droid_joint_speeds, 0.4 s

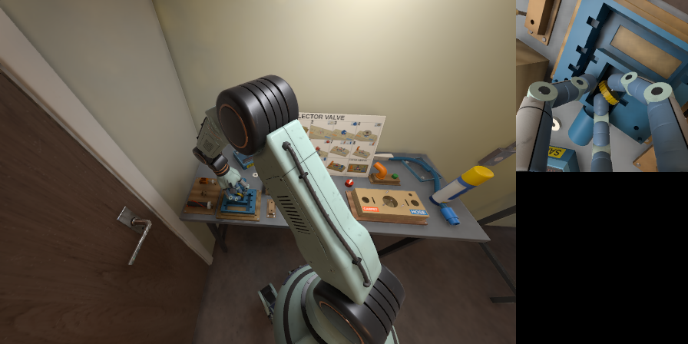R joints -15 38 97 -16 60 -30, 423 66 52, -27 -29 -92, 50 77 -39, 16, tips 0 -16 147, 14 8 147, -14 7 146. Torso joints 285. Base. Camera 40 176 690, 56 -28 -78, -45 -89 0

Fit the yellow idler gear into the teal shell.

[-0.04, 0.01, 0.00, -0.09, -0.01, 0.37, 0.94, 0.000, 0.015, 0.001, -0.011, -0.006, 0.001, 0.004, -0.005, -0.001, 0.000, 0.000, 0.000, 0.000]
